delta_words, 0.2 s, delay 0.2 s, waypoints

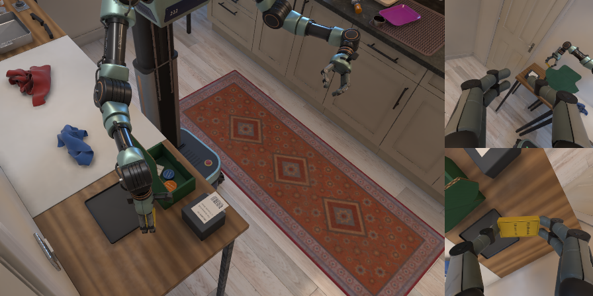R -171 1094 547, 4 100 -1, 12 -2 -99, 63, tips 0 -40 146, 12 40 146, -12 40 147. L 447 937 999, -40 22 -89, -86 -42 28, 28, tips 0 23 145, 12 -22 147, -12 -22 147. Base. Camera 1281, 4 80 60, 100 -5 0

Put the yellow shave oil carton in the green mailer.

R right 63 up 59 away 51 tipnear 1 ccw 2 tipright 3 close 14t500509499i500493499m500492499 L right 0 tipaway 0 close 1t500500501i500500500m500500500 B500500500
